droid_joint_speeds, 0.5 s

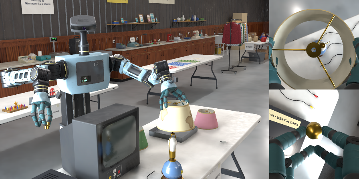R joints 90 77 -80 90 -110 76 -121, 563 -512 439, 46 -23 -86, 58 -65 49, 20, tips 19 -18 130, 19 18 131, -19 6 127, -19 -5 127. L joints 66 21 -43 73 -141 87 -65, 684 157 418, 53 -6 -84, -12 -99 0, 112, tips 19 71 128, 19 -72 127, -19 -75 126, -19 74 126. Torso joints 827. Base. Camera 1783 -990 857, -76 61 -22, 63 78 -2

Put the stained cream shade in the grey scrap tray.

[0.00, 0.00, 0.00, -0.01, 0.00, 0.00, -0.01, 0.95, 0.000, 0.000, 0.000, 0.000, 0.000, 0.000, 0.000, 0.000, 0.000, 0.000, 0.000, 0.000, -0.49, 0.60, 0.28, 0.55, 0.02, 0.03, 0.25, 0.00, 0.000, 0.000, 0.000, 0.000, -0.002, -0.001, 0.000, 0.003, 0.001, 0.000, 0.000, 0.000, -0.002, 0.000, 0.000, 0.000]
